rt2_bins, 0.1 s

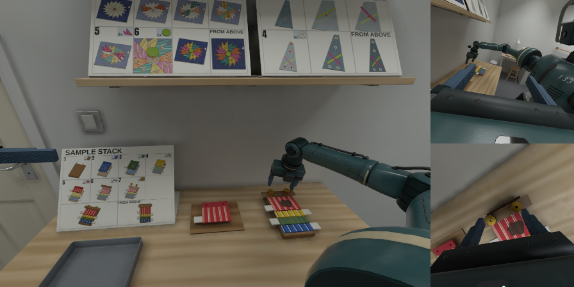R 431 -604 98, 26 -15 -96, -71 -70 -8, 80. L 397 61 414, -39 -92 -7, -92 39 3, 110. Base. Camera 106 -52 535, 76 -51 -39, -56 -83 0

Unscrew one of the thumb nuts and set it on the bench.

0 129 130 129 137 129 99 154 128 128 128 128 128 128 0 128 128 128
